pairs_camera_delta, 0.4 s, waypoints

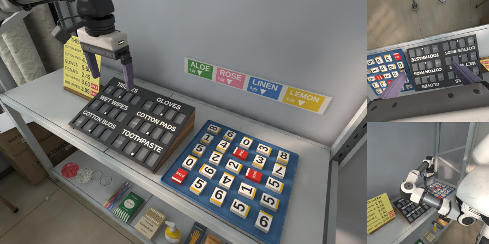R -187 -113 538, -2 75 66, -87 -34 37, 110. Base. Camera 567, 2 -75 -66

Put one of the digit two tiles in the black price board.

position x=+1 y=+0 z=+0 | base forward=+4 left=-31 turn_left=+0.0
